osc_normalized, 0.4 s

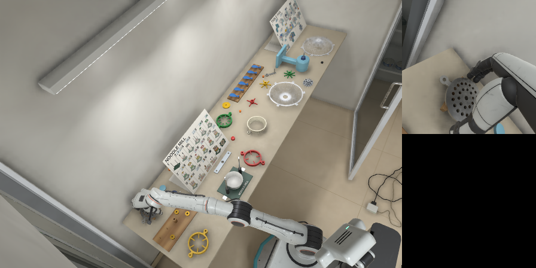R 890 224 30, 2 -10 -99, 98 22 0, 122, tips 21 -5 176, 33 138 178, 9 138 178, -14 57 94, -30 55 84. Base. Camera 116 464 1527, 41 -44 -80, -85 -51 -16

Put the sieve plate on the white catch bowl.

[0.000, 0.000, 0.000, 0.000, 0.000, 0.000, -0.53, 0.001, 0.047, 0.000, 0.000, -0.050, 0.000, 0.000, -0.044, 0.000, 0.000, 0.000, 0.000, 0.000, 0.000, 0.000, 0.000, 0.000, 0.000]
